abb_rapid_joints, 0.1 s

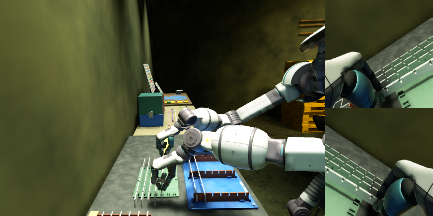R joints 76 17 -48 82 19 -75 43, 911 -31 62, 11 -1 -99, 99 0 11, 0, tips 22 49 152, 25 66 155, 9 54 85. L joints 91 47 -75 84 45 -54 46, 912 294 62, 11 1 -99, -99 0 -11, 0, tips 22 -49 152, 25 -66 154, 9 -54 86. Torso joints 479. Base. Camera 869 1078 558, 3 -98 -20, -100 -3 -4
T_ROB_R: MoveAbsJ [75.5,17.4,-48.4,81.7,18.6,-75.5,43.1], vmax, fine, tool0;
T_ROB_R: g_MoveTo 0.0;
T_ROB_R: Set_thumb [21.7,48.9,152.3];
T_ROB_R: Set_index [25.1,66.0,155.0];
T_ROB_R: Set_middle [9.0,54.0,85.4];
T_ROB_L: MoveAbsJ [91.0,46.9,-74.8,83.7,45.2,-53.5,45.9], vmax, fine, tool0;
T_ROB_L: g_MoveTo 0.0;
T_ROB_L: Set_thumb [21.9,-49.2,152.1];
T_ROB_L: Set_index [24.9,-66.4,154.1];
T_ROB_L: Set_middle [9.0,-53.8,85.8];
Set_torso [478.9];
Set_base [0.0,0.0,0.0];

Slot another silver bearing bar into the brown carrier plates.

T_ROB_R: MoveAbsJ [74.9,19.6,-48.3,89.4,19.4,-81.0,44.9], vmax, fine, tool0;
T_ROB_R: Set_thumb [26.3,83.3,135.3];
T_ROB_R: Set_index [32.2,29.0,135.0];
T_ROB_R: Set_middle [9.0,54.1,82.6];
T_ROB_L: MoveAbsJ [91.6,51.0,-74.3,91.4,45.4,-57.0,48.2], vmax, fine, tool0;
T_ROB_L: Set_thumb [26.7,-83.7,135.1];
T_ROB_L: Set_index [32.1,-33.0,135.9];
T_ROB_L: Set_middle [8.9,-54.0,83.1];
Set_base [-0.1,0.1,0.0];
